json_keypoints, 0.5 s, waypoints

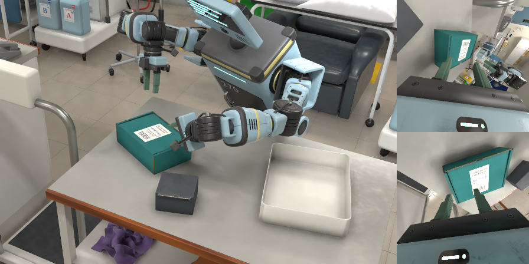R 518 -84 198, 23 20 -95, 10 97 23, 50. L 649 194 193, -11 -82 -57, -7 -56 83, 50. Base. Camera 1585 1212 1114, -60 -58 -55, -72 69 5
{"right": {"points": [489.4, -108.3, 312.4, 514.2, -117.9, 190.2, 521.1, -50.1, 206.3]}, "left": {"points": [662.4, 292.6, 260.4, 646.4, 174.9, 221.3, 651.5, 214.0, 163.8]}, "base": [0.0, 0.0, 0.000]}

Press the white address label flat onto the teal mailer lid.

{"done": true}
